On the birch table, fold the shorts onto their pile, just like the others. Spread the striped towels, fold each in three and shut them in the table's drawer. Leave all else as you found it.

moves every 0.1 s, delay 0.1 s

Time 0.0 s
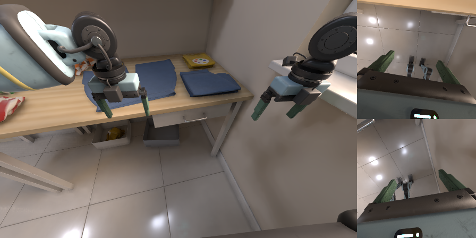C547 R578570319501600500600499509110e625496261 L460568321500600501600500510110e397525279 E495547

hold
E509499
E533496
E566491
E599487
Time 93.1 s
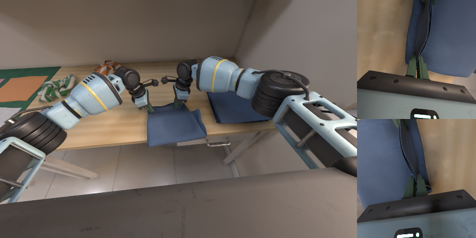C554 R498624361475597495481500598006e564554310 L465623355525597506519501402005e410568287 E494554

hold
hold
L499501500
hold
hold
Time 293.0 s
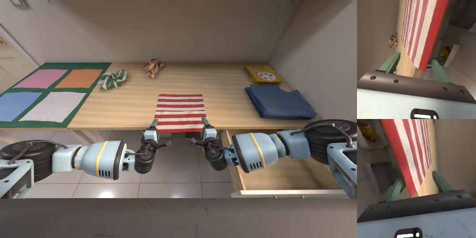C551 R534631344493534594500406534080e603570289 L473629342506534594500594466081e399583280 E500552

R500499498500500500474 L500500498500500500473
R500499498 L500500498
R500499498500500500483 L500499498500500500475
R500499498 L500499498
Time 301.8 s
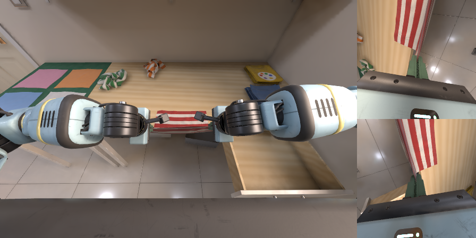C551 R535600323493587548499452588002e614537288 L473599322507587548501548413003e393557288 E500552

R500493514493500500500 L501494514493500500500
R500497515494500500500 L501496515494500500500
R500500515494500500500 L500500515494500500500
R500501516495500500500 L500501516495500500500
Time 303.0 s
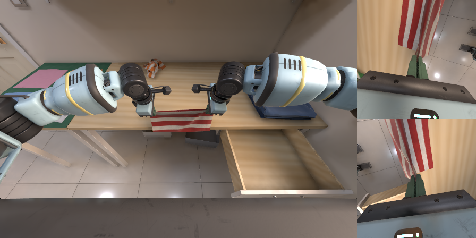C551 R535602344493596528499472596002e607537293 L473601342507596528501528404003e400555293 E500552

R501508514498500500500 L501508514498500500500
R500509514498500500500 L500509514498500500500
R500511514497500500500 L501511514497500500500
R500512514497500500500 L500512514497500500500
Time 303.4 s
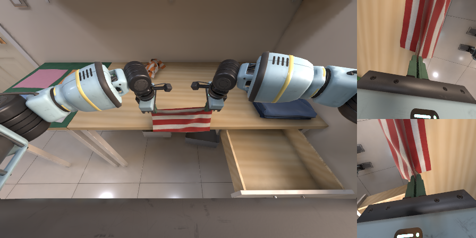C551 R535606350493597524499476597002e603538295 L473605348507597524500524403003e404555294 E500552

R501513514498500500500 L501513513498500500500
R501513512498500500500 L501513512498500500500
R500513511498500500500 L500513511498500500500
R500513511498500500500 L500513510498500500500
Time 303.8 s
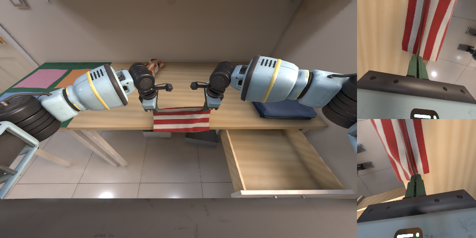C551 R536612356493598520499480598002e599542297 L473610354507598520500520402003e408557296 E500552

R500513510 L500513510
R500513510 L501514510
R499515509499500500500 L500515509499500500500
R500515509 L500515508
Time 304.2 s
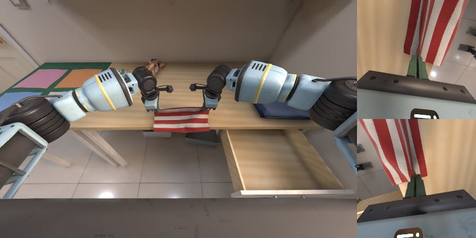C551 R536618360493598518499482598002e595546298 L473616359507598519500519402003e412560297 E500552

R500515509e490506503 L500515508
R500513507 L500513506
R500509504 L500510504
R500505501 L500505502
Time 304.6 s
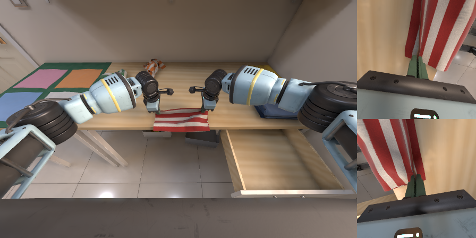C551 R536624364493598518499482598002e590550300 L473623362507598518500518402003e416563297 E500552

L500501501
R500500500
L500500500499500500500
R500500500499500500500 L500500500
hold
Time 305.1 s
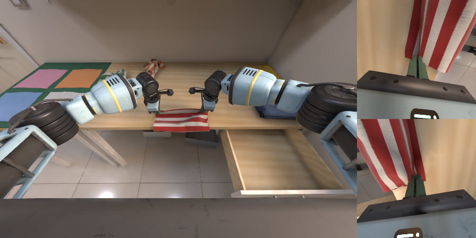C551 R536625364493598518499482598002e590550300 L473624362507598518500518402003e417563297 E500552

hold
hold
R500496499 L500496499
R500492497 L500492497
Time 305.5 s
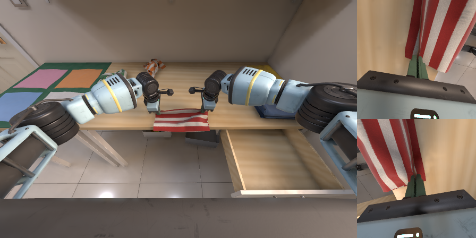C551 R536625364493598517499483599002e590550300 L473623362507598517500517402003e417563297 E500552

R500488496 L499487496
R500485494 L499485494
R499484493 L500484493
R500485493 L500485493
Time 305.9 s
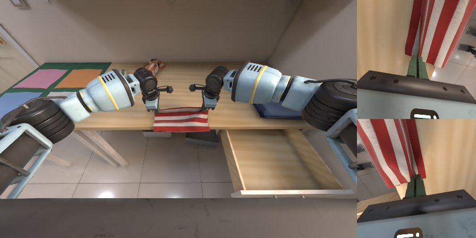C551 R535619362493598517499483598002e592547299 L473618360507598518500518402003e414561297 E500552

R500486492 L499486493
R500485492 L499486492e492491499
R500485491 L500486491
R500486491 L500486491
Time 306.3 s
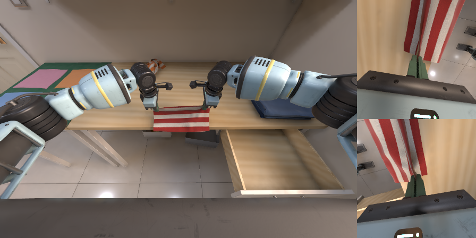C551 R535612358493598517499483598002e595544298 L473611357507598518500518402003e411558297 E500552

R500486490e507489497 L500485491
R500486490e508488496 L500486490
R500487489 L500487489
R500488488 L500488488
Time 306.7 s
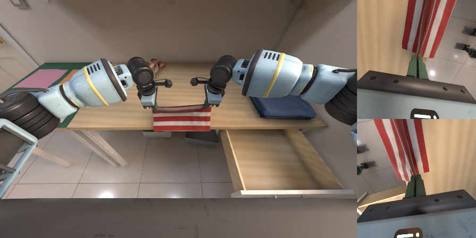C551 R535606354493598517499483598002e598539297 L473605352507598518500518402003e409555296 E500552

R500489488 L500488488
R501490487 L500489488
R500491486 L500491487
R500492486 L500492486
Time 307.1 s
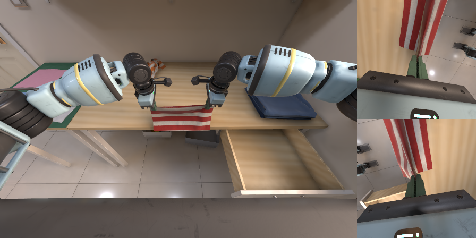C551 R535601348493598517499483598002e602537295 L473600347507598518500518402003e406553296 E500552

R500493485 L500493485
R500493485 L500494485
R501495487 L499495487
R500497490 L500496490
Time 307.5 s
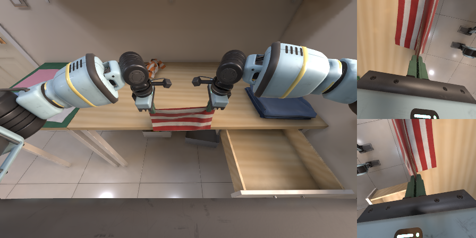C551 R535598342493598517499483598002e605535294 L473597340507598518500518402003e403553294 E500552

R500499495 L500498495
hold
hold
hold
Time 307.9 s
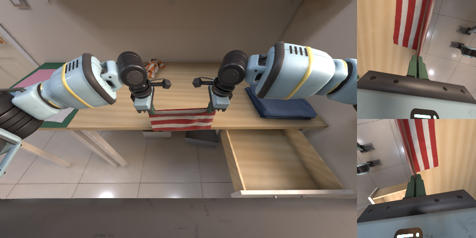C551 R536597340493598517499483599002e606535293 L473596338507598517500517402003e402552294 E500552

hold
hold
hold
hold
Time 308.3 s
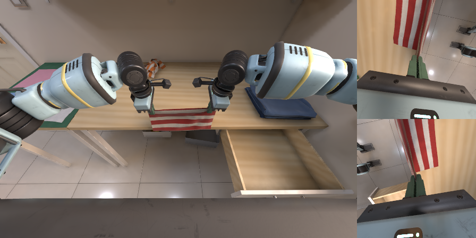C551 R536597340493598517499483599002e606535293 L473596338507598517500517402003e402552294 E500552

hold
hold
hold
hold
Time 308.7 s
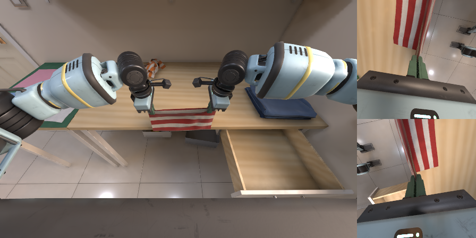C551 R536597340493598517499483599002e606535293 L473596338507598517500517402003e402552294 E500552

hold
hold
R500503501 L501504501
R501506504 L501507504
R501507508e496499502 L501507508
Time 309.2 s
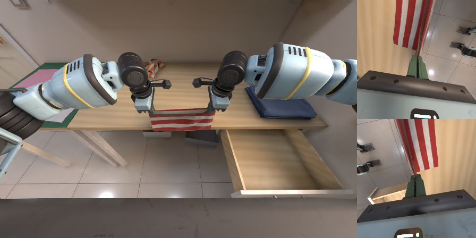C551 R536598340493598517499483599002e606535293 L473597339507598517500517401003e402553294 E500552

R500506511499500500500e493500504 L501506511499500500500
R500504513 L500505513e506498503
R500504515498500500500 L500504515499500500500
R500502516 L500502516498500500500
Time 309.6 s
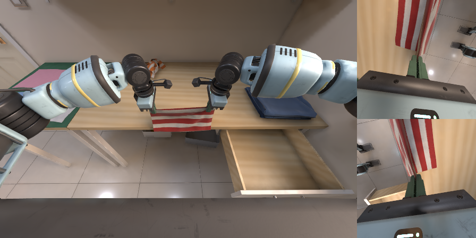C551 R536601345493599516499484599002e604536294 L473600344507598516500516401003e404554295 E500552

R499504515499500500500 L500505515
R499504515499500500500 L500504514499499500500
R499506514498500500500 L500506513498500500500
R500508513498500500500 L500508513498500500500
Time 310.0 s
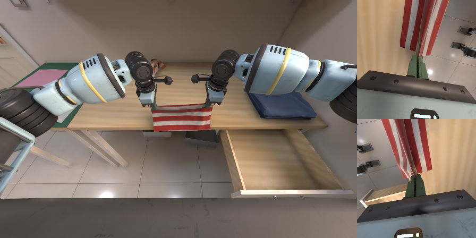C551 R535603352493599513499487599002e599537297 L473601350507599513501513401003e408553297 E500552

R500509512498500500500 L500509513498500500500
R500509512498500500500 L500509512498500500500
R500510511498500500500 L500509511
R500510511498500500500 L500510510498500500500
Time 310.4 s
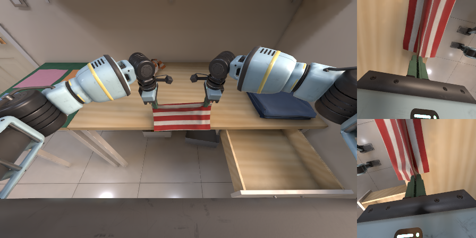C551 R535607358493599510499490599002e595540299 L473605356507599510501510401003e413555298 E500552

R500511510 L500511510
R500511510499500500500 L501512510499500500500
R500512510499500500500 L500513509499500500500
R499513508498500500500 L500513508498500500500
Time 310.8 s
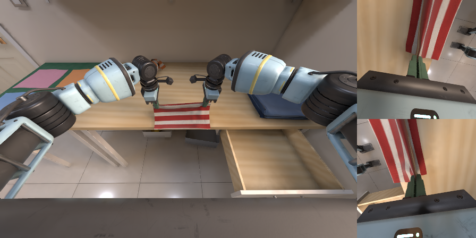C551 R536612362493599508499492600002e590544300 L473611361507599508500508400003e417557299 E500552

R500514507 L500513507
R500514506499500500500 L500514506499500500500
R500514504 L500514504499500500500
R499514503 L500514503
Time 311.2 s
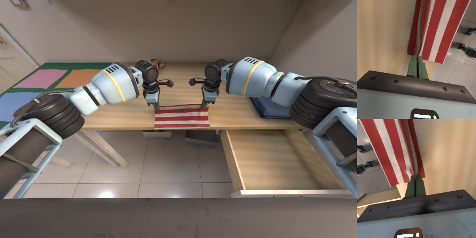C551 R536618365493600505499495600002e585548301 L473617363507600506501506400003e422559300 E500552

R500514503e495505501 L500514502
R500513502e495503501 L500513501
R500509501 L500510500
hold
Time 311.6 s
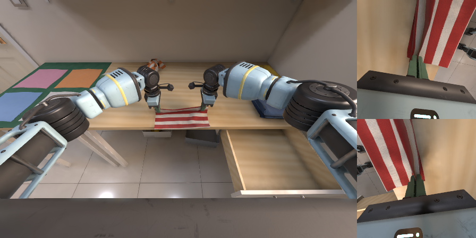C551 R535624366493600506499494600002e583550302 L473622364507600506501506400003e424562300 E500552

hold
L500500500
R500500500499500500500
hold
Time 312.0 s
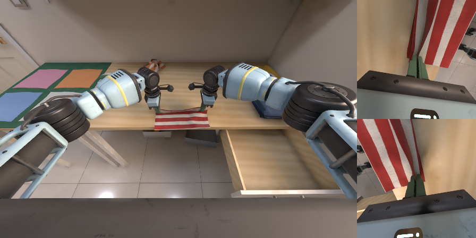C551 R536624366493600506499494600002e582551302 L473623364507600506501506400003e424562299 E500552

hold
hold
hold
R500495499 L500495500
R500490499 L500489499
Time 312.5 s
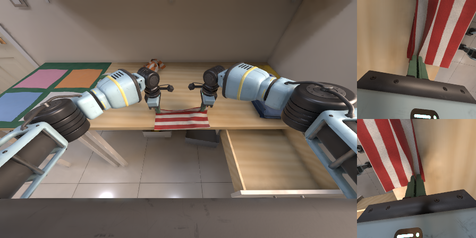C551 R535624366493600505499495600002e582551302 L473623364507600506501506400003e424562299 E500552

R500484498501500500500 L500484498
R500482496 L500482497e492488500
R500481495 L499480496501500500500
R500481495500500500500 L499481495
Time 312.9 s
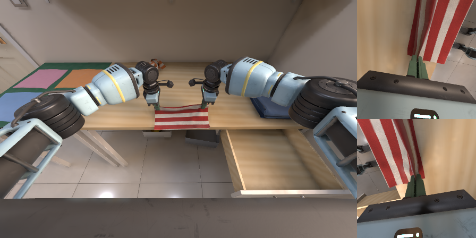C551 R535616364493600506499494600002e586547301 L473615363507600507500507400003e421558300 E500552

R500481494501500500500 L499481494
R500482493 L500482493501500500500
R500482491501500500500 L500482492
R500482490501500500500 L500482491501500500500
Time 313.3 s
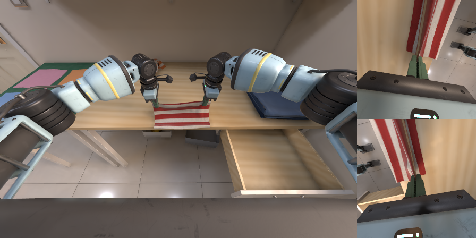C551 R535609362493599507499493600002e589543301 L473607360507599508501508400003e418555300 E500552

R501482489e511486496 L500482489501500500500
R500485487501500500500 L499484487501500500500
R500486486 L500487486501500500500
R500488486501500500500 L500489486501500500500
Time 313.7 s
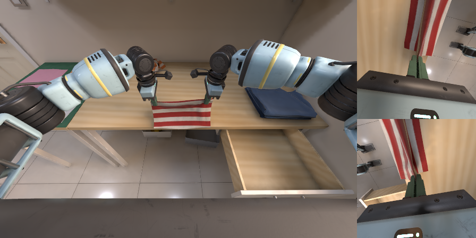C551 R535601357493599510499490600002e594538299 L473600355507599510501510401003e413552298 E500552

R501491484502500500500 L500490485502500500500
R500492483503500500500 L500491483503500500500
R500493482503500500500 L500493481503500500500
R500495481503500500500 L499495481503500500500e487496495
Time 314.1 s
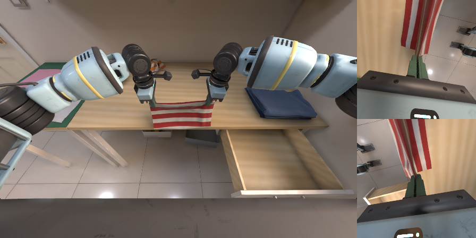C551 R535597349493599514499486599002e600535296 L473595348507599514501514401003e408551297 E500552

R500498480503500500500 L500498481503500500500
R501499481504500500500 L500499481503500500500
R501502480504500500500e512497493 L500502480504500500500
R500504480505500500500e511497493 L500504480505500500500
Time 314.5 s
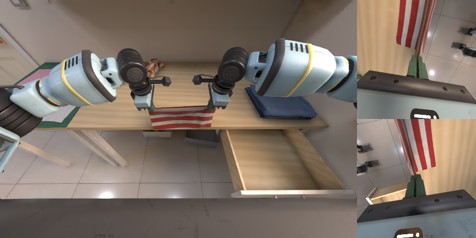C551 R536596341493598520499480598002e606534293 L473594339507598520501520402003e402551294 E500552

R500506482505500500500e509498494 L500506482505500500500
R500508484504500500500e509503495 L500507484505500500500
R501511487503500500500e506506497 L500510487503500500500
R500512490503500500500e504505498 L500512490502500500500
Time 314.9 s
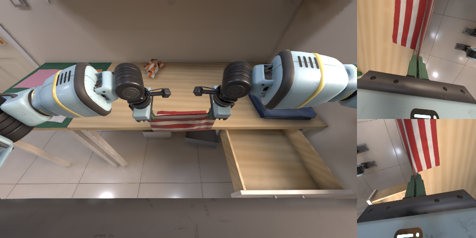C551 R536599333493596526499474596002e610533291 L473598331507596527501527404003e398552292 E500552

R500515493503500500500 L500515493502500500500
R500519494502500500500 L500519494502500500500
R500518496501500500500 L500518496502500500500
R500513499501500500500 L500513498
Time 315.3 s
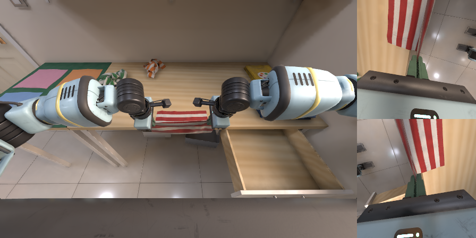C551 R536606330493595530499470595002e611537290 L473605328507595530501530405003e396556290 E500552

R500507499501500500500 L500507499
hold
L500500500
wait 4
R500503502 L500503502
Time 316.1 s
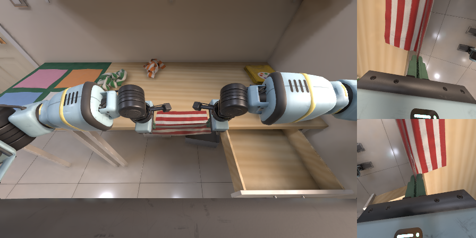C551 R536609329493595530499469595002e611539290 L473608328507595531501531405003e396558289 E500552

R501507504499500500500 L500507505499500500500
R501510506498500500500 L501510507498500500500
R501510508497500500500 L501510509497500500500
R501509509497500500500 L501509510497500500500
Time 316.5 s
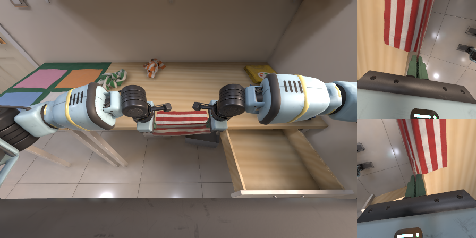C551 R536612331493596528499472596002e611540291 L473611330507596528501528404003e397560290 E500552

R500507510497500500500 L501507511497500500500
R500505512497500500500 L501505512497500500500
R500504513497500500500 L500504513497500500500
R500503514497500500500 L500504514497500500500
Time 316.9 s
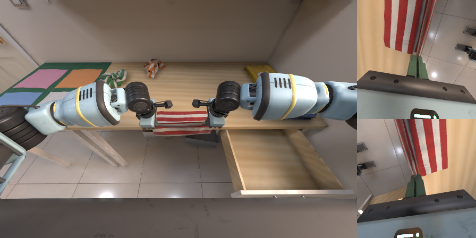C551 R536615336493597523499477597002e608542292 L474614335507597524501524403003e400561291 E500552

R499503514497500500500e491499505 L500503514497500500500
R499503515497500500500 L500503514498500500500
R500502515498500500500 L500503515498500500500
R500503514498500500500 L500504514498500500500
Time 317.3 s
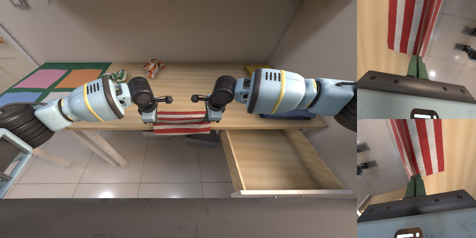C551 R536617343493598519499481598002e604543294 L474615342507598519501519402003e403561293 E500552

R500503514498500500500 L500503514498500500500
R500503514498500500500 L500503514498500500500
R500503514498500500500 L500503514498500500500
R499504514498500500500 L500504514498500500500
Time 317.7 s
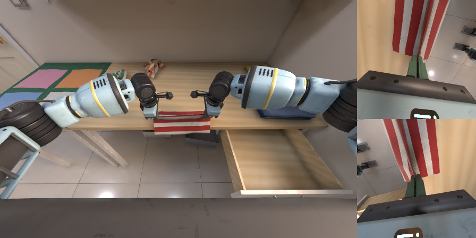C551 R536618349493599516499484599002e600544296 L473617348507598516501516401003e407561295 E500552

R500504514498500500500 L500504514498500500500
R500504513 L500505513498500500500
R500505513499500500500 L501505513498500500500
R500506514498500500500 L500506513
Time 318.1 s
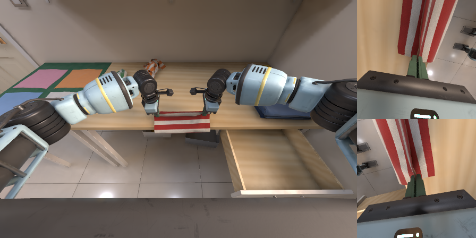C551 R536620356493599512499487599002e595547298 L474619355507599512501512401003e413562297 E500552

R500507514 L500506513499500500500
R499507513499500500500 L500507513499500500500
R500507512 L501507513
R500506510 L500506510
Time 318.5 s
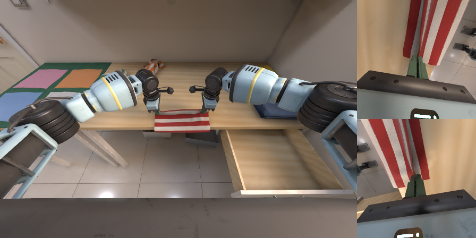C551 R536623361493599510499489599002e590549300 L473622360507599511501511401003e417562298 E500552

R500504508 L500505507500500500500
R499502504 L500502504
hold
hold
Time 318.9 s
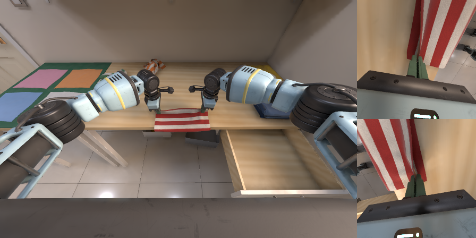C551 R536625364493599511499489599002e587551300 L474623363507599511501511401003e420563298 E500552

L499500500
hold
hold
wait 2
R500501499e500497501 L501501500
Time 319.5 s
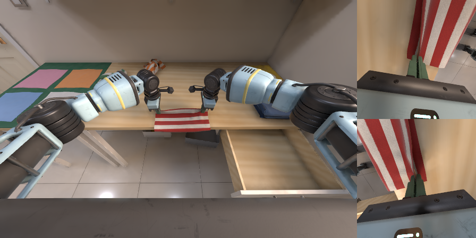C551 R536625364493599511499489599002e587551300 L473623363507599511501511401003e420563298 E500552

R500502498500500500510 L501502500500500500510e500497501
R500503499500500500507 L501502501500500500506
R500502501500500500511 L501501502500500500510
R500502503 L500503502
